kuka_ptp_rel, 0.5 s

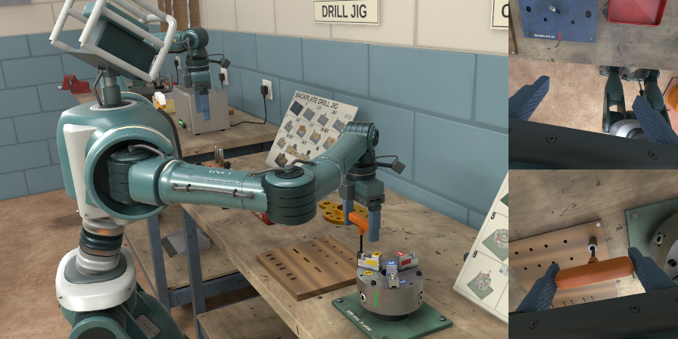R joints 86 41 -82 88 -93 94 -142, 516 -212 121, 0 2 -100, 14 -99 -2, 88. L joints 16 123 14 127 -46 93 -143, 269 318 312, 0 0 -100, 0 -100 0, 110. Torso joints 394. Base. Camera 48 -1234 628, 22 93 -31, 97 -25 -7

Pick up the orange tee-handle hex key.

R: PTP_REL {A1 0.77, A2 -0.04, A3 0.36, A4 -0.03, A5 0.57, A6 0.90, A7 0.06}
R: GRIP(73.4)
L: PTP_REL {A1 0.08, A2 -0.04, A3 -0.05, A4 0.02, A5 -0.01, A6 0.03, A7 0.00}
